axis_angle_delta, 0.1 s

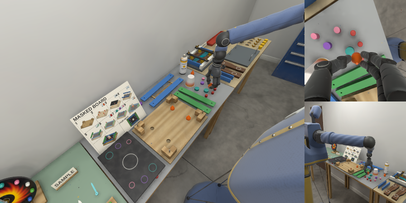R 635 -441 980, 0 -1 -100, -94 35 -1, 23, tips 0 -22 176, 15 24 178, -15 24 178. Base. Camera 194 416 1773, 56 -37 -74, -61 -79 -7

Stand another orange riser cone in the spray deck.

position: 0.2 5.6 -0.1; rotation: 0.94 0.33 0.08 0.3; gripper: 0.8; thumb: 0.0 1.4 -0.5; index: 0.0 -1.1 -0.3; middle: 0.0 -1.1 -0.3
